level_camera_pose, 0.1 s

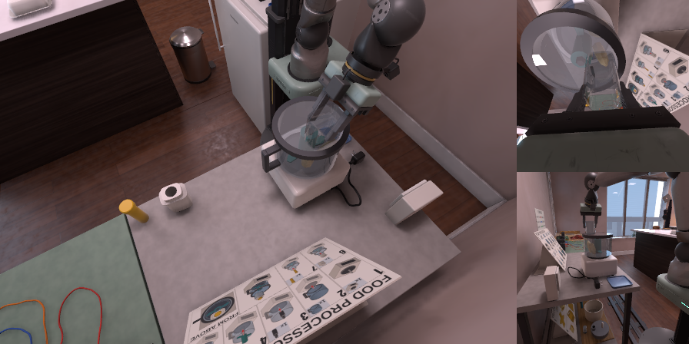R 113 444 356, -41 88 -22, 48 0 -88, 55. Base. Camera 747, -5 87 48, 100 6 0
R528611339459588478548500412055 B500500500

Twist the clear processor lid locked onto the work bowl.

R528611339459588478548500412072
